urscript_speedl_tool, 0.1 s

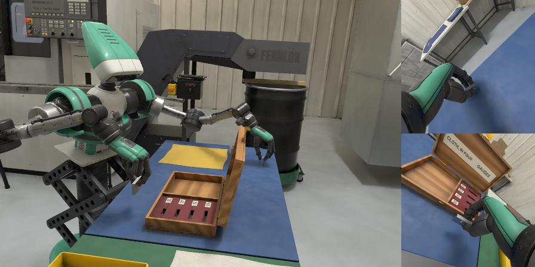R -166 394 873, 5 100 0, 98 -5 -17, 4, tips 16 36 124, 24 55 125, 7 56 125, -10 43 56, -22 42 51. L 291 458 1315, 7 100 -1, -94 7 34, 6, tips 15 -35 125, 24 -56 126, 6 -57 125, -10 -40 66, -22 -39 59. Base. Camera 1344, 1 27 96, 100 -5 0

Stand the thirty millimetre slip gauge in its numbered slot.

speedl(in_tool([0.000, 0.000, 0.000, 0.00, 0.00, 0.00]), a=5) # right
rq_move(255) # right
set_thumb([0.000, 0.000, 0.000]) # right
set_index([0.000, 0.000, 0.000]) # right
set_middle([0.000, 0.000, 0.000]) # right
set_ring([0.000, 0.000, 0.000]) # right
set_little([0.000, 0.000, 0.000]) # right
speedl(in_tool([0.002, -0.005, -0.019, 0.00, 0.00, 0.00]), a=5) # left
rq_move(255) # left
set_thumb([0.000, -0.026, -0.012]) # left
set_index([-0.002, 0.015, -0.002]) # left
set_middle([0.004, 0.023, -0.012]) # left
set_ring([0.000, 0.000, 0.000]) # left
set_little([0.000, 0.000, 0.000]) # left
set_base([0.000, 0.000, 0.00])
